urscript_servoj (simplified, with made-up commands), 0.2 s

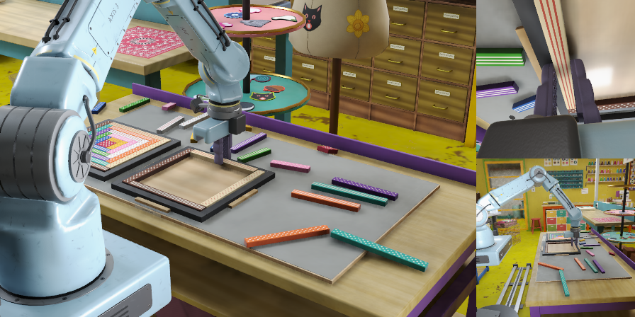R joints -26 57 -20 91 17 44 70, 614 134 752, 0 0 -100, -100 0 0, 15. Torso joints 476. Base. Camera -446 -706 1352, 73 55 -41, 60 -80 -1
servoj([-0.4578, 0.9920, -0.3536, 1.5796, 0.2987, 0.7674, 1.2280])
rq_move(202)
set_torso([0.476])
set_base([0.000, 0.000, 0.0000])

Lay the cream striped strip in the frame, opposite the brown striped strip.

servoj([-0.4559, 0.9928, -0.3535, 1.5776, 0.2979, 0.7685, 1.2268])
rq_move(148)
set_base([0.000, 0.000, -0.0001])
